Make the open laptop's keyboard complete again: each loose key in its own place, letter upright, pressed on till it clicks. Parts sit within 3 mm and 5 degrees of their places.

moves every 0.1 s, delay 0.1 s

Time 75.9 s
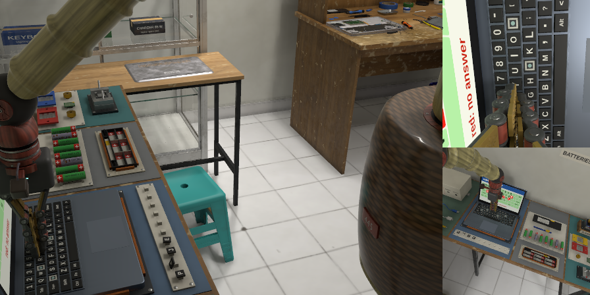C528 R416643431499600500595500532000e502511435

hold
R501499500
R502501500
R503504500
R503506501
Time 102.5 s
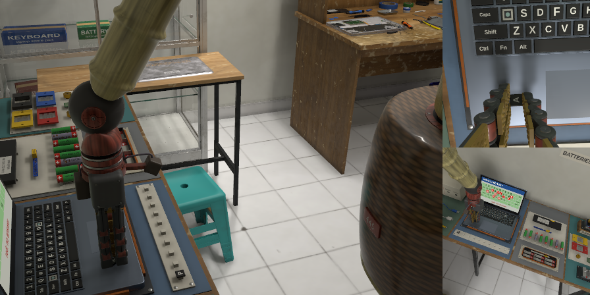C528 R451644425499600500468500595017e514491431

hold
hold
R502497501
R501497501
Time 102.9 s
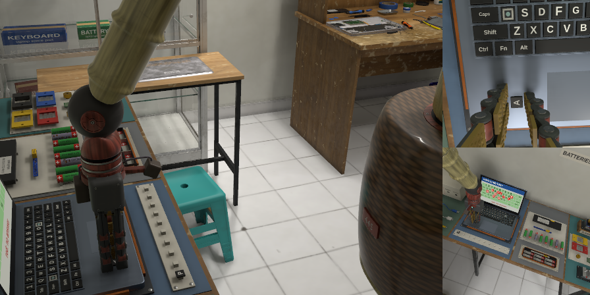C528 R451645425499600500468500595020e514491431

hold
hold
hold
R503500501
hold
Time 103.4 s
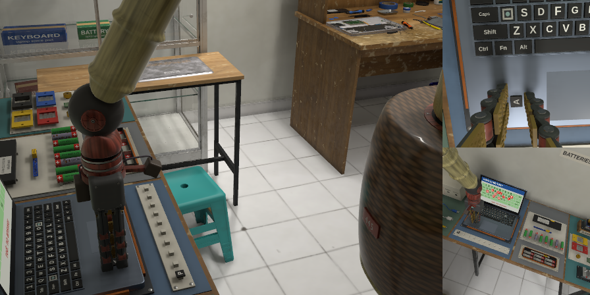C528 R451645425499600500468500595020e514491431

R503499501500499500500
R502497501
R501498501
R500499501
